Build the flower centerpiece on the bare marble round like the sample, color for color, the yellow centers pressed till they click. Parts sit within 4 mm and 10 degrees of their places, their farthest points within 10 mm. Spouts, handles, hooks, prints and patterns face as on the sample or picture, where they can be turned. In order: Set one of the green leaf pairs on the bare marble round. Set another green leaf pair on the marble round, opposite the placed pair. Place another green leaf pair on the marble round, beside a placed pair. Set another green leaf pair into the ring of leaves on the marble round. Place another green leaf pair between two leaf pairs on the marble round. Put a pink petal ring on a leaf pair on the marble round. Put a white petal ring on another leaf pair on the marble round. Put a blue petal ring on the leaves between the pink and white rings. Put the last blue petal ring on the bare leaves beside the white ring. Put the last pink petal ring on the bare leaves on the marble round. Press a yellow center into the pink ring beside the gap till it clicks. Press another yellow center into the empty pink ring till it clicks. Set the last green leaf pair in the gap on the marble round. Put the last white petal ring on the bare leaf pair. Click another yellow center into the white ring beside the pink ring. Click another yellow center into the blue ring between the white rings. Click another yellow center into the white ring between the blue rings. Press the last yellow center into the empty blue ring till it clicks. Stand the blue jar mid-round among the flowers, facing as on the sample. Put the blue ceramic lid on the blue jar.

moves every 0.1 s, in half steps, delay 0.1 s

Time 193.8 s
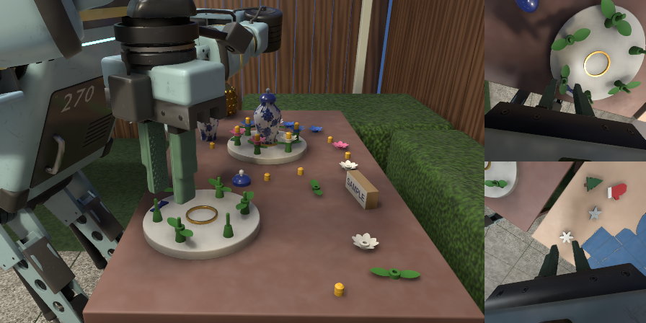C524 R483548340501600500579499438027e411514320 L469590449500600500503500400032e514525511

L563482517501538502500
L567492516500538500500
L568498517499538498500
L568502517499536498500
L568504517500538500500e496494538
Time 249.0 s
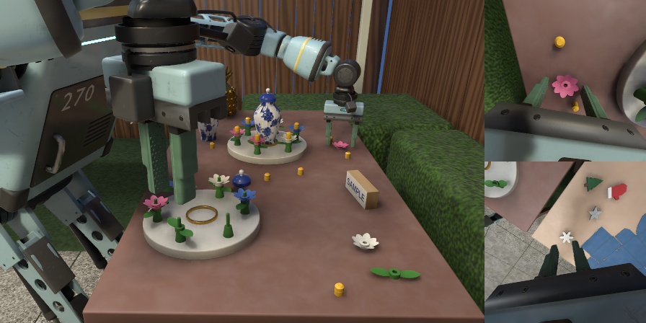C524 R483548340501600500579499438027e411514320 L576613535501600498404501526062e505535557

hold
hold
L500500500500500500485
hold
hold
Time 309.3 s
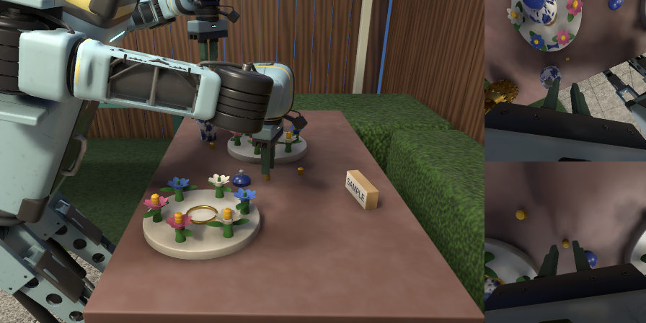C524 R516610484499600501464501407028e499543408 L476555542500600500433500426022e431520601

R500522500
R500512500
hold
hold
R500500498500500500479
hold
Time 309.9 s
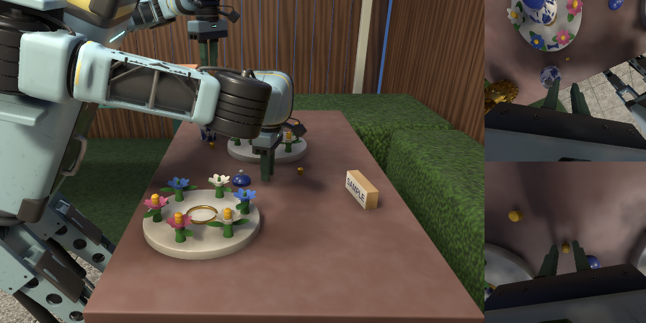C524 R516613484499600501464501407028e499546409 L476555542500600500433500426022e431520601

hold
hold
hold
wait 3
R500486502e504484502
R500470498
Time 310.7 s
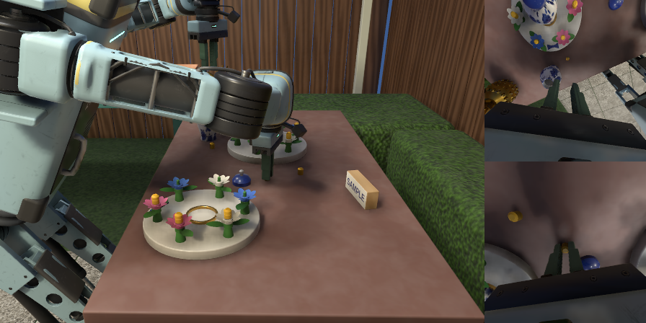C524 R516613483499600501464501407013e499546409 L476555542500600500433500426022e431520601

R495458478
R487456452
R482452430
R476456417
R474460413
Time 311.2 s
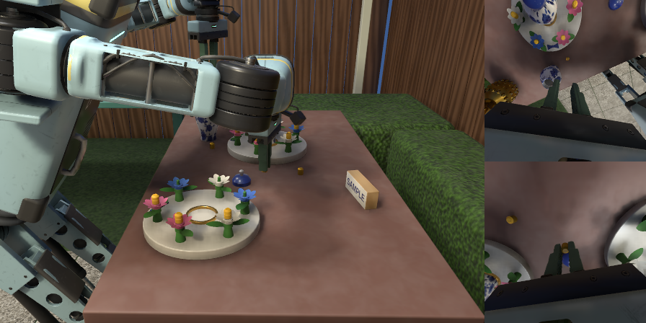C524 R513602472500600501464501407013e501539398 L476555541500600499433500426022e431520601

R472464409
R472468407
R470472407
R470482407
R472490411
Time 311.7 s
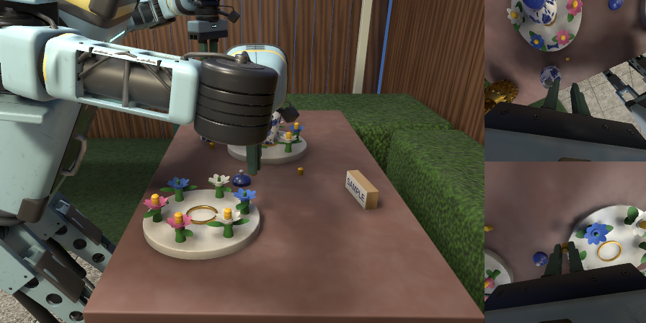C524 R505593448500600501464501407013e498534373 L476555542500600499433500426022e431520601

R478506433
R485516458
R493514480e492498484
hold
hold
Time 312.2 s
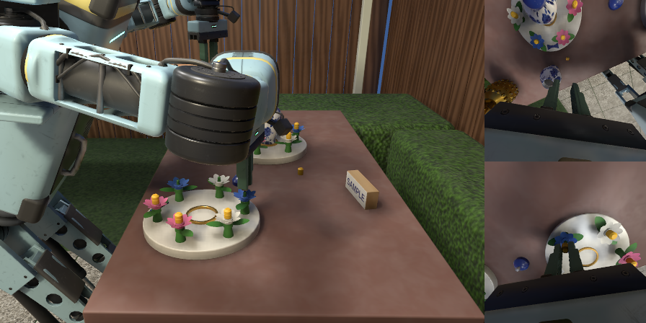C524 R501595434500600501464501407013e492534358 L476555541500600499433500426022e431520601

hold
R502504500
R500508500
R500510500
R500512500
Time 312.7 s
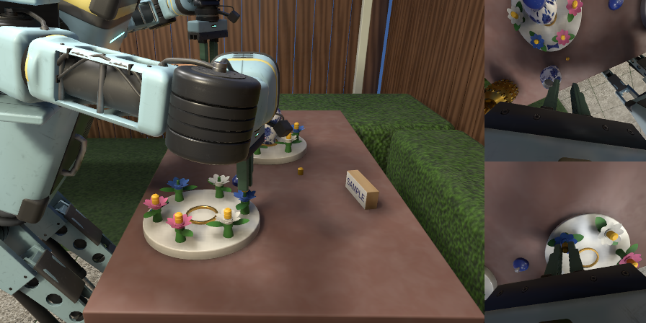C524 R501596435500600501464501407013e492534358 L476555542500600500433500426022e431520601

R500512500
R498510500
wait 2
R500500500
hold
R500504500
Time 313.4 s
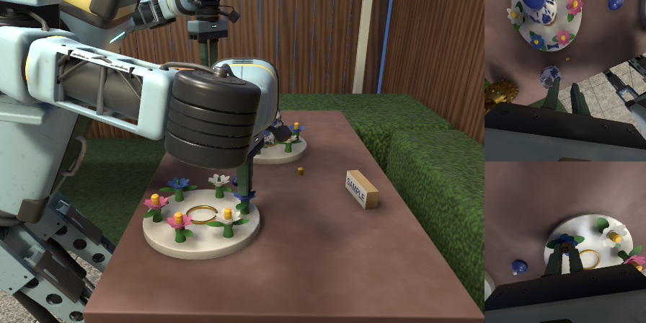C524 R501598435500600501464501407013e492535358 L476555542500600500433500426022e431520601

R500510500
R500514500
R500518500
hold
R500518500
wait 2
R500508500
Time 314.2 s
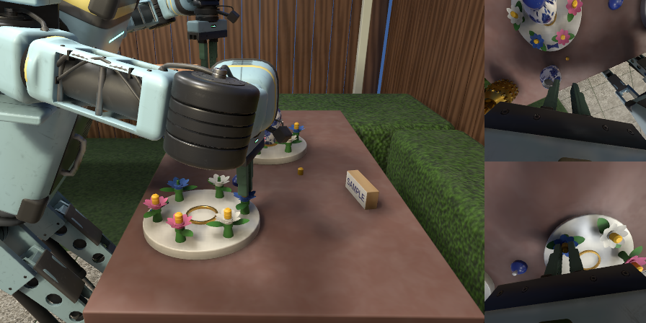C524 R501598435500600501464501407013e492535358 L476555541500600500433500426022e431520601

R500500500
R500498500
hold
hold
hold
R500498500500500500510
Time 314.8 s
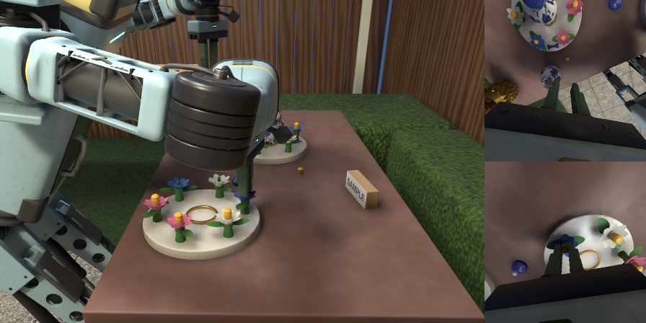C524 R501598435500600501464501407013e492535358 L476555542500600500433500426022e431520601

R500498500500500500509
hold
hold
R500496500
R500482500
R502468504
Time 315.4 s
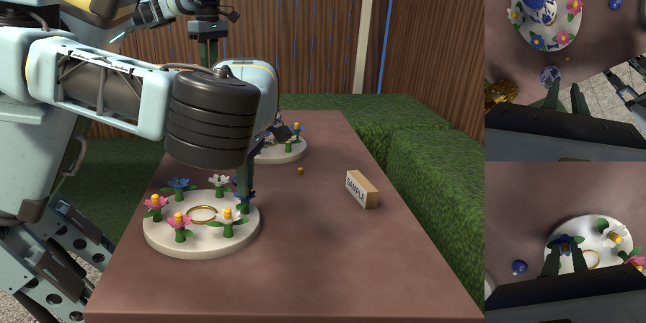C524 R501598435500600501464501407022e492535358 L476555542500600500433500426022e431520601

R513464524
R529470549500500500506
R546482571
R558498586e534492591
R560508592e529496599
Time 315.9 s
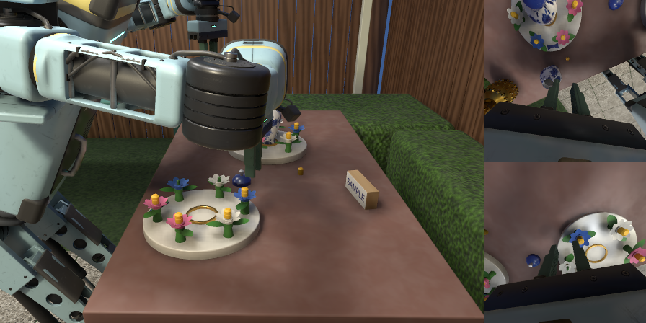C524 R507590444500600501464501407028e497532367 L476555541500600500433500426022e431520601

R560514592e521508599
R560522590e513516598
R560528590e507514604
R558532590
R558536588
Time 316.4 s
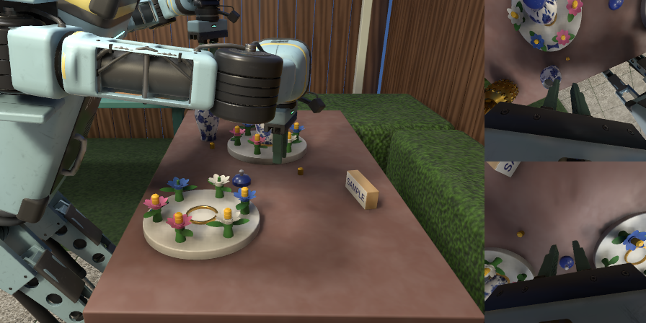C524 R523594469499600501464500407028e502534394 L476555541500600500433500426022e431520601

R554538579
R548538569
R539540557
R529538543
R517530524
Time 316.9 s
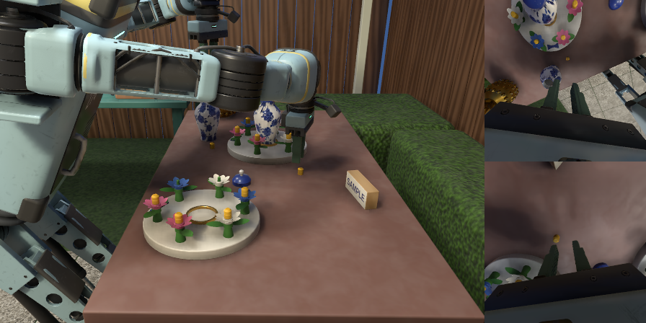C524 R536604489498600501464500407028e497538423 L476555542500600500433500426022e431520601

hold
hold
hold
hold
R500514500
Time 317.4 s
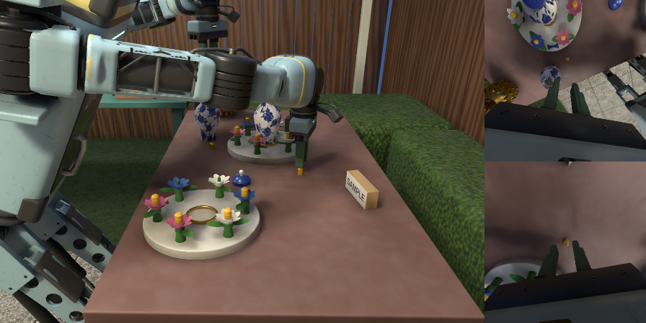C524 R538608492499600501464501407028e494540430 L476555541500600500433500426022e431520601

R500526500
R500530500
R502522500
R500512500
R500504500
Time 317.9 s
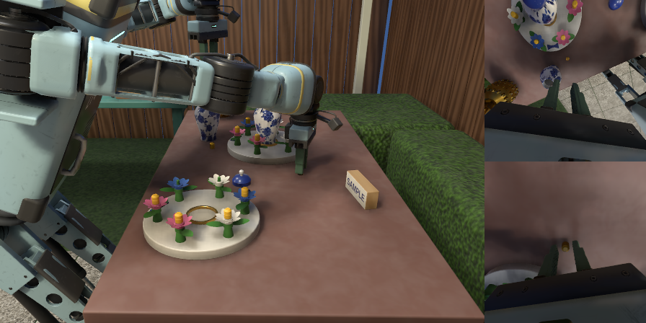C524 R538613492499600501464501407028e492543432 L476555542500600500433500426022e431520601

hold
R500500500500500500478
hold
hold
hold
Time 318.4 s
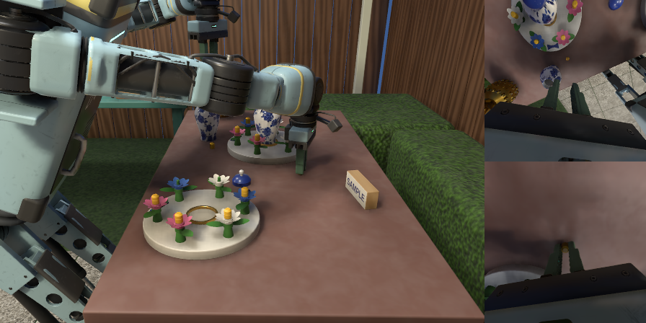C524 R538614492499600501464501407013e492543432 L476555542500600500433500426022e431520601

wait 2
R500486500
R498472498
R484460488
R467456475
R453456461
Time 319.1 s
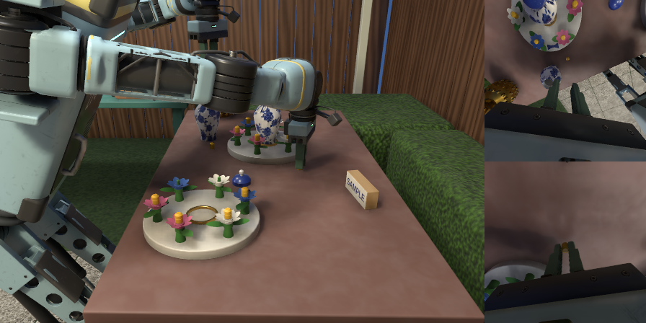C524 R537608491499600501464501407013e495541427 L476555542500600499433500426022e431520601

R441462452
R431466446
R425472442
R422474438
R420476436
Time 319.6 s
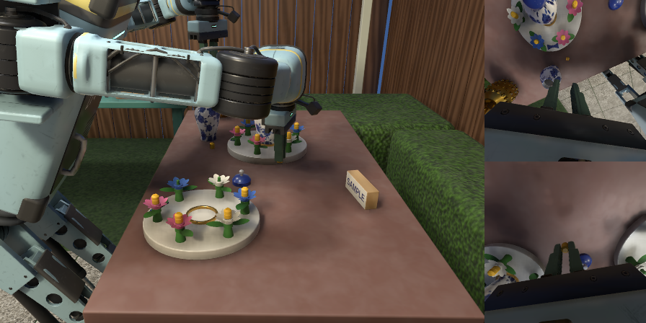C524 R521598478500600501464501407013e501536403 L476555542500600499433500426022e431520601

R418478438
R416482438
R416486440
R418492440
R425500448e491498456
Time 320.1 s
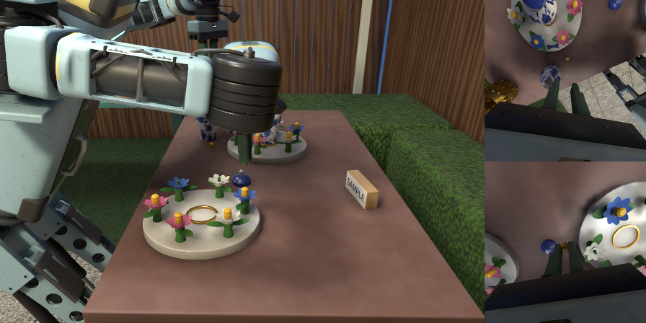C524 R499593461501600501464501407013e501534383 L476555542500600499433500426022e431520601

R445512463
R467514477
R484510490
hold
hold
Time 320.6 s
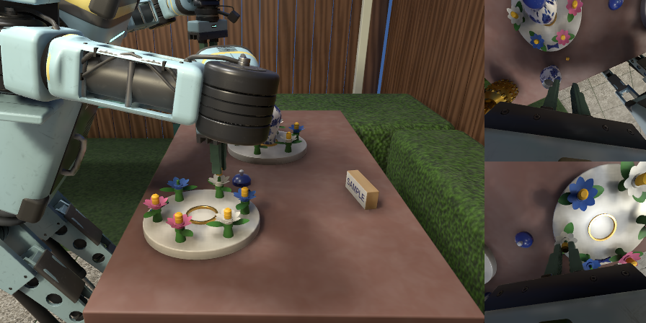C524 R487595452500600501464501407013e499535376 L476555542500600499433500426022e431520601

hold
R500502500
R500508500
R500512500
R500512500
R500512500
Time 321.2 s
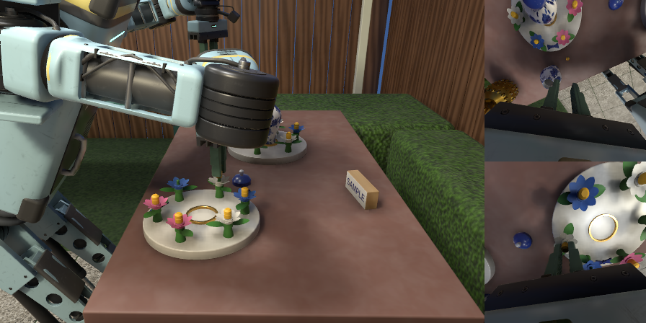C524 R487596452500600501464501407013e499536376 L476555542500600500433500426022e431520601

R500510500
hold
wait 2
R500508500
R500514500
R500518500
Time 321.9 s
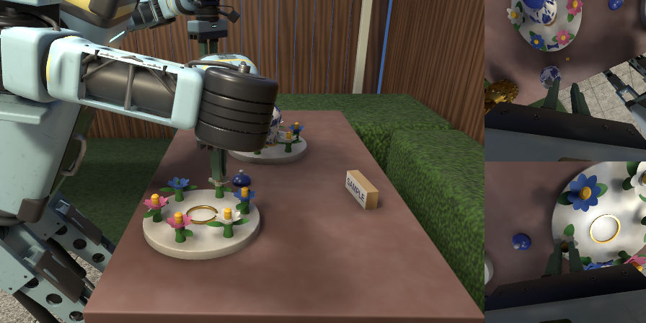C524 R487598452500600501464501407013e499537376 L476555541500600500433500426022e431520601

R500520498
R500520500
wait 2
R500508500
R500500500
R500498500
hold
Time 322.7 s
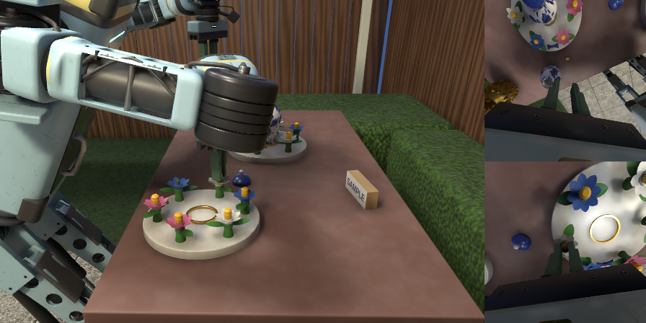C524 R487598452500600501464501407013e499538376 L476555542500600500433500426022e431520601

hold
hold
R500498500500500500510
R500498500500500500509
hold
hold
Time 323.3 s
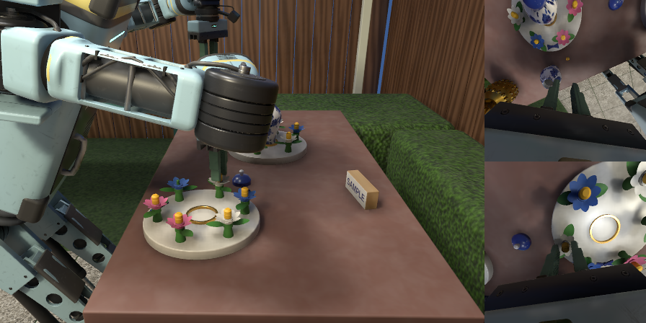C524 R487598452500600501464501407022e499538376 L476555542500600500433500426022e431520601

R500498500 L500504498
R500482500 L502516488
R502466496 L505534478
R511454476 L504564482
R521452451e487464448 L502590492500500498506
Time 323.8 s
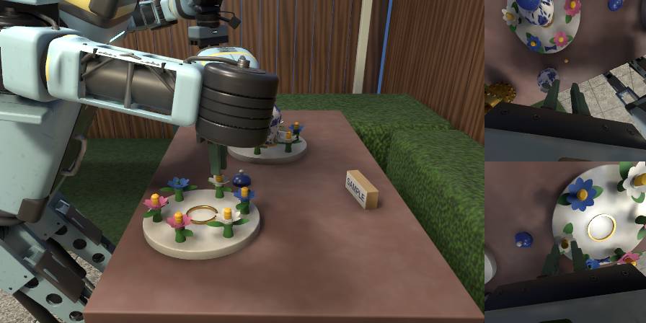C524 R487593451500600501464501407022e499536375 L477560539500600500433500426022e433521601

R530456427e476462423 L500602498
R536462411 L498604498
R536468405 L500600498
R539468403 L500600500
R538468405 L500598502
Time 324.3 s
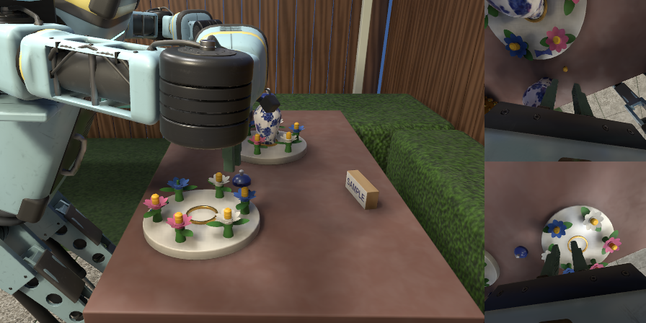C524 R496582430500600501464501407022e491528355 L477588538500600499433500426028e432531601

R538468405 L500594502e502530494
R539468403 L500576500e504524494
R538470405 L500552500e504518494
R538468405 L500528500e502508498
R539468403
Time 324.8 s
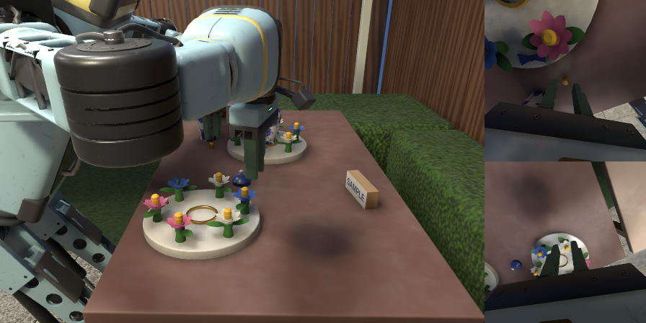C524 R506574404500600501464501407022e475523335 L477608538500600499433500426028e432538599

R539468403
R539468403e457488471
R538468405e463486477
R538468405
R539468403
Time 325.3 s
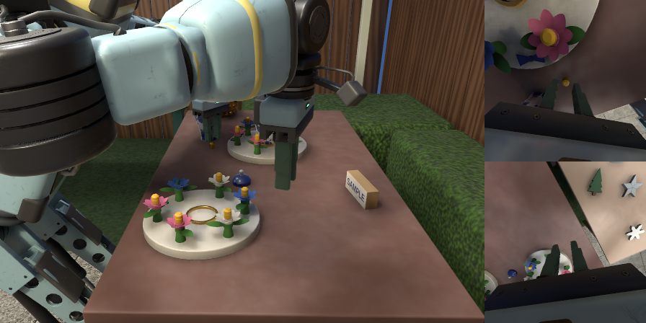C524 R517565378500600501464501407022e462521325 L478608538501600499433500426028e432538599

R539470403
R538468405
R534472411
R528476427
R521482449
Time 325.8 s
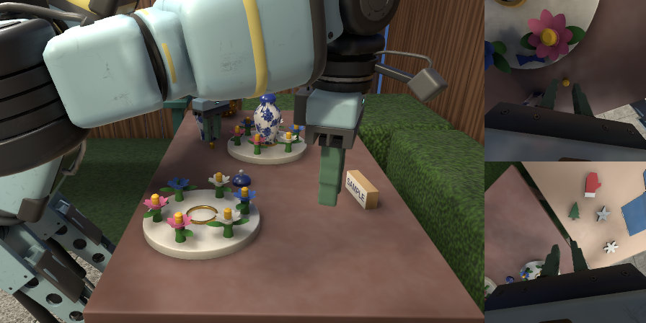C524 R527557353500600501464501407022e458519323 L478608538501600499433500426028e432538599

R513490472
hold
hold
hold
hold
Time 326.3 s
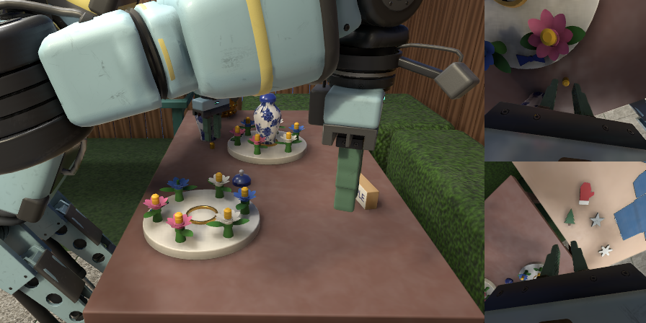C524 R529555348501600501465501407022e458519323 L478608538501600499433500426028e432538599

L498514500
L498526498
L498528498
L498522500
L498514500
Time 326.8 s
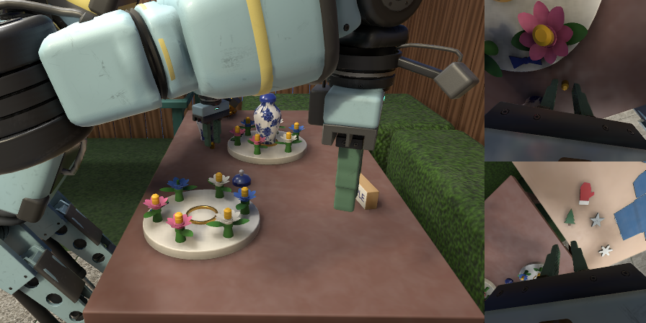C524 R529555348501600501464501407022e458519323 L477613538501600499433500426028e433540599

L500504500
hold
L500500500500500500478
L500500500
hold
hold
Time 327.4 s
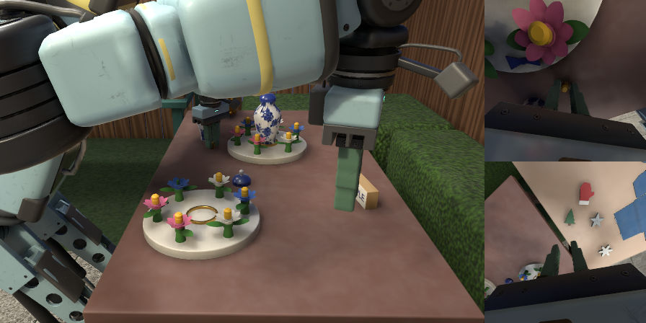C524 R529555348501600501465501407022e458519323 L477614538501600499433500426014e433541599

hold
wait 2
L500486500
L500470496
L497462474
L493464446
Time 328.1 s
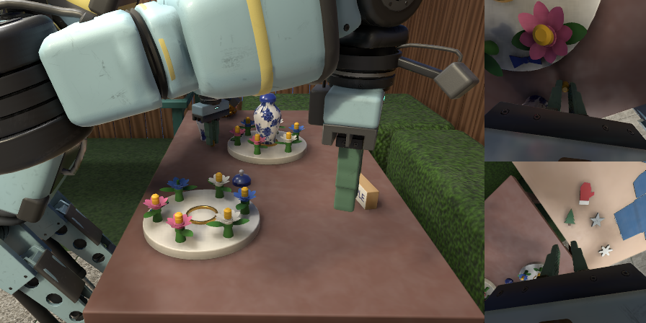C524 R529555348501600501464501407022e458519323 L477611537501600499433500426013e432540599

L490470420
L489478402
L487480394e592524440
L487482394e592522432
Re498494500 L485482394e588524420
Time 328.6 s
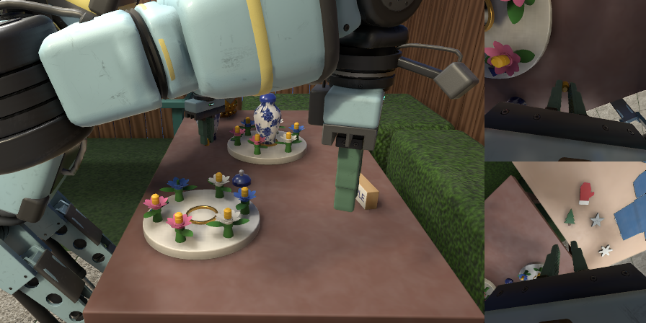C524 R529555348501600501464501407022e458519323 L474603516501600500433500426013e449544589

L485482394e582524412
L487482394e578520404
L487482394e571516396
L485482396
L485482396
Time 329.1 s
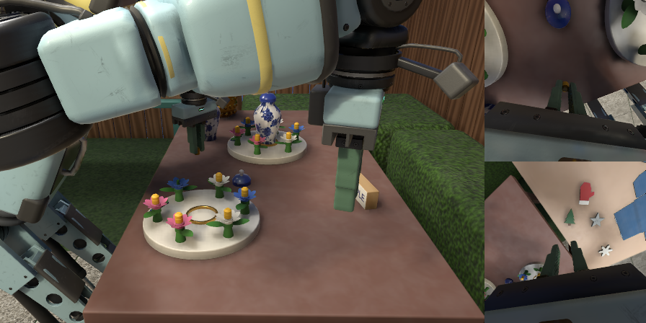C524 R529555348500600501465501407022e458518323 L470598488500600500433500426013e471550565

L485482396e547502389
L487480396e545476387
L487482398e537468391
L487486402e521482395
L490500426e506500424
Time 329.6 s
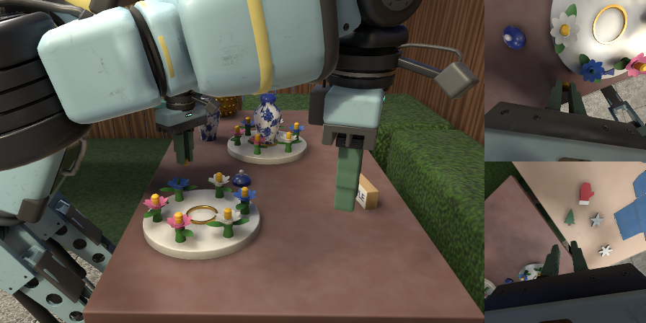C524 R529555348501600501465501407022e458518323 L466593460500600500433500426013e484547534

L493510452
L497510478
hold
hold
hold
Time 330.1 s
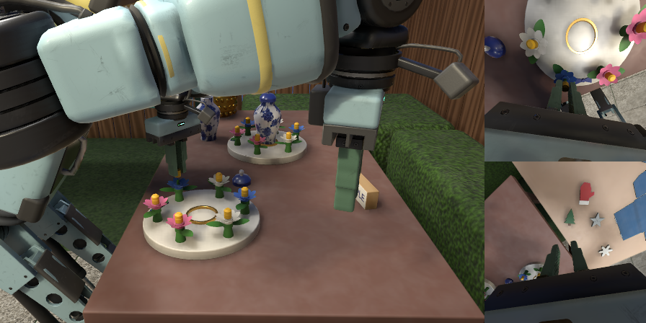C524 R529555348501600501465501407022e458518323 L465594448500600500433500426013e485548522

hold
L500502500
hold
L500504500
L500508500
L500512500
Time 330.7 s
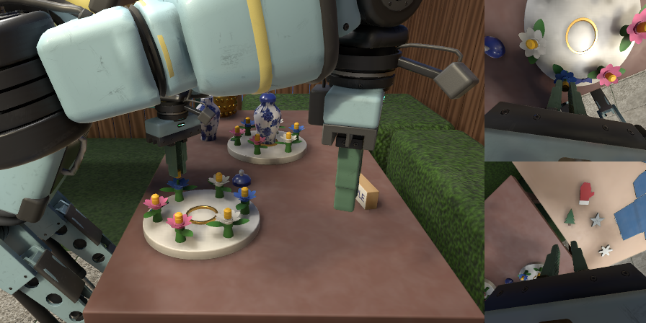C524 R529555348501600501464501407022e458518323 L465595448500600500433500426013e484548522

L500512500
L500512500
L500512500
L500508500
hold
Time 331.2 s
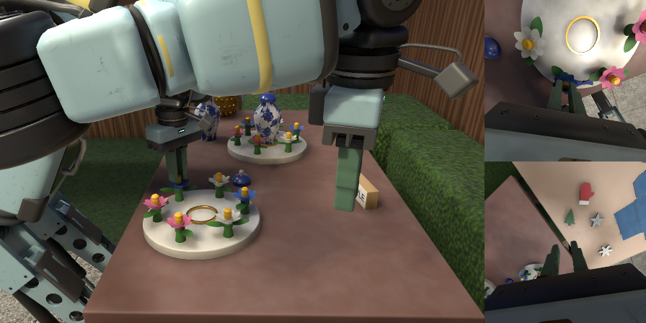C524 R529555348501600501464501407022e458518323 L465598448500600500433500426013e484550522

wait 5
L502506500
L502512500
L500514500
L500514500
hold
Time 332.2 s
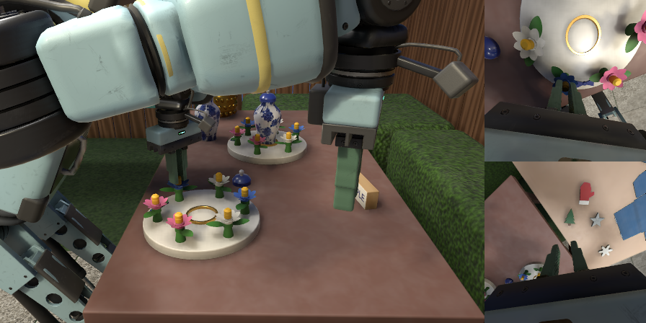C524 R529555348501600501465501407022e458518323 L465599448500600499433500426013e484550523

hold
hold
L500506500
L500498500
L500496500
hold
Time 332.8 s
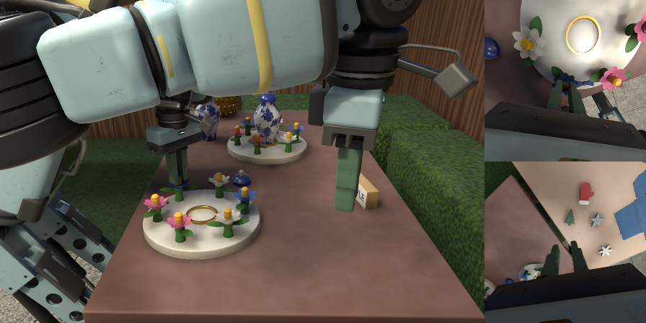C524 R529555348500600501464501407022e458518323 L465599448500600500433500426013e484550523

hold
hold
L500500500
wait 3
L500500500500500500510
L500500500500500500509
hold
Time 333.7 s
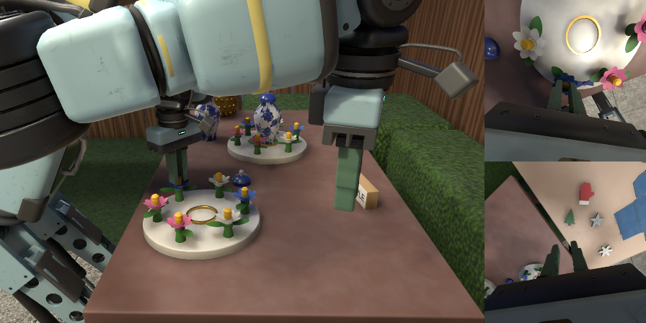C524 R529555348501600501464501407022e458518323 L465599448500600500433500426019e484550523

hold
hold
L500484500
L500466502
L502450518500504500500
L503442542500508500538e511456536
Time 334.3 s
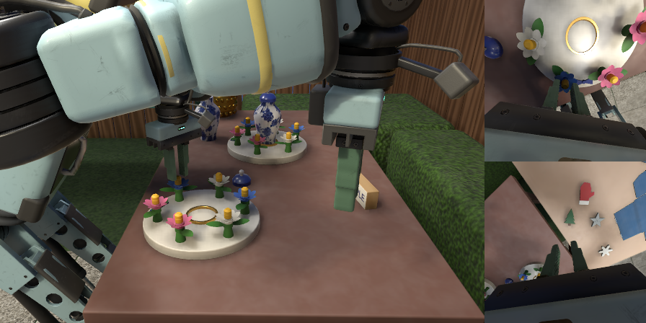C524 R529555348501600501464501407022e458518323 L465595448500600500433500426022e484549523

L506450570500512500500e508452566
L510462590500516500500
L513474598500516502500
L515478602502516502500
L515484604502516500500
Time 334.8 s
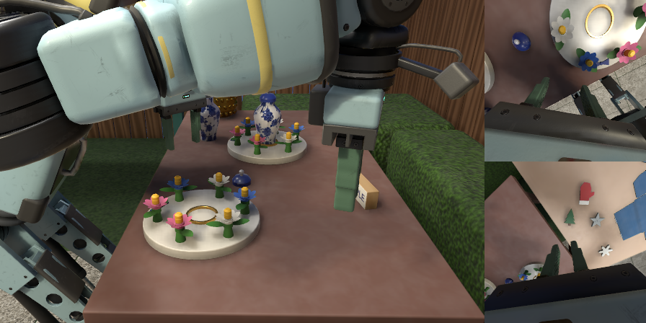C524 R529555348501600501465501407022e458518323 L467583467500600499425500434060e484540542

L515486602502516500500
L515486604500516500500
L513486602500514500500
L509488602502514500500
L507490604502514500500
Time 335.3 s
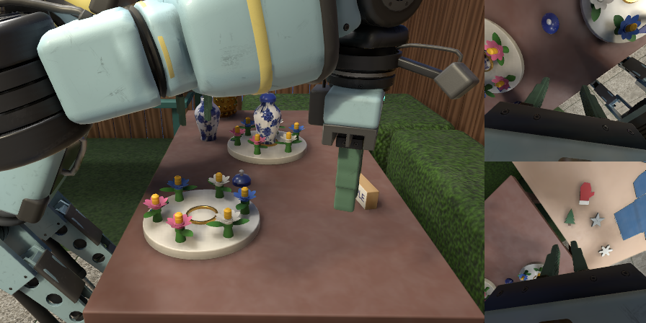C524 R529555348501600501465501407022e458518323 L471579495500600499416500446060e471536572

L505492606500514500500e402478593
L503494606500512500500e396476581
L503494604502512500500
L503494604502514500500
L503494606502514500500
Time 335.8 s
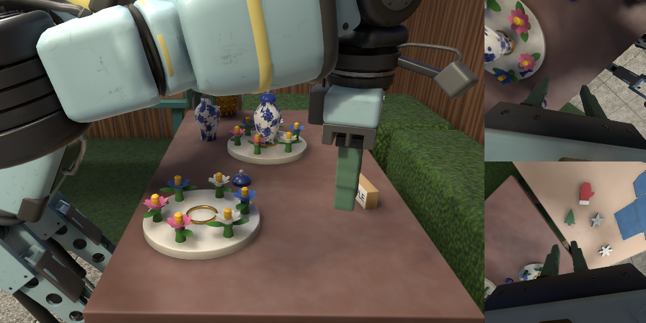C524 R529555348501600501465501407022e458518323 L472577523500600499410500457060e444530595

L501496604500512500500
L501500604500510500500
L501502602502510500500
L502506584502508500500
L500510562500506500500
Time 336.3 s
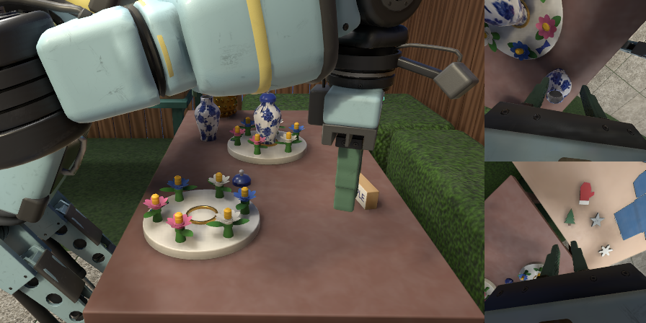C524 R529555348501600501464501407022e458518323 L473576551500600499406500467060e417526605

L499508532
L500504512
L500502502502500500500
hold
hold
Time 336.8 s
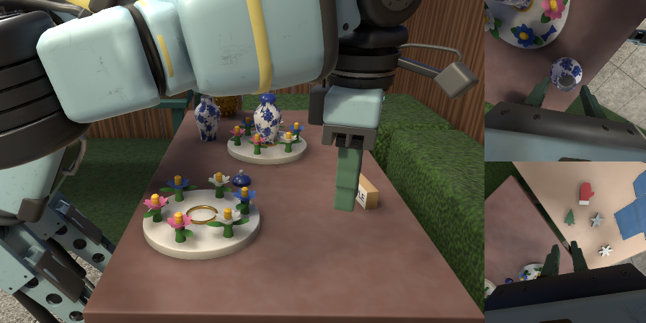C524 R529555348501600501464501407022e458518323 L473578559501600499405500469060e410525605

L500512498
L500528500
L500532500
L500528500
L498518500
